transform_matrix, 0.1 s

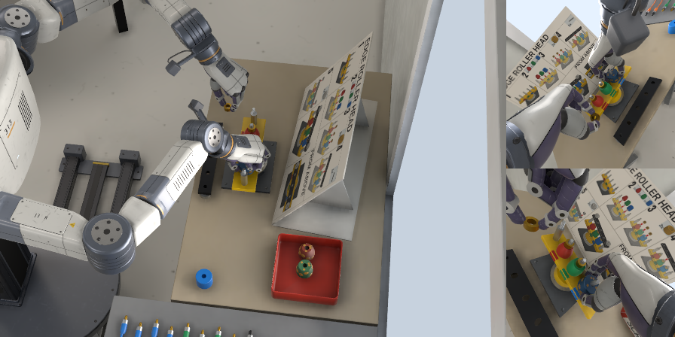R 625 71 81, 0 0 -100, 88 48 0, 32, tips 15 22 124, 24 69 125, 7 70 125, -10 40 64, -21 39 58. L 565 199 137, 0 0 -100, -90 43 0, 6, tips 15 -31 124, 16 -59 126, 7 -45 63, -10 -42 56, -22 -42 51. Base. Camera 798 -1005 1768, -8 53 -84, 99 13 -1
right matrix: -0.483 0.876 0.000 0.625 0.876 0.483 0.004 0.071 0.003 0.002 -1.000 0.081; gripper: 0.032; thumb: 0.015 0.022 0.124; index: 0.024 0.069 0.125; middle: 0.007 0.070 0.125; ring: -0.010 0.040 0.064; little: -0.021 0.039 0.058
left matrix: -0.435 -0.900 0.000 0.565 -0.900 0.435 -0.002 0.199 0.002 -0.001 -1.000 0.137; gripper: 0.006; thumb: 0.015 -0.031 0.124; index: 0.016 -0.059 0.126; middle: 0.007 -0.045 0.063; ring: -0.010 -0.042 0.056; little: -0.022 -0.042 0.051
base: 0.000 0.000 0.000

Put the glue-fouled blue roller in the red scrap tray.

right matrix: -0.483 0.876 0.000 0.625 0.876 0.483 0.004 0.071 0.003 0.002 -1.000 0.085; gripper: 0.016; thumb: 0.016 0.034 0.122; index: 0.023 0.062 0.125; middle: 0.007 0.065 0.124; ring: -0.010 0.040 0.061; little: -0.020 0.039 0.055
left matrix: -0.435 -0.901 0.000 0.565 -0.901 0.435 -0.002 0.199 0.002 -0.001 -1.000 0.137; gripper: 0.000; thumb: 0.016 -0.040 0.122; index: 0.018 -0.049 0.123; ring: -0.010 -0.041 0.057; little: -0.021 -0.041 0.052
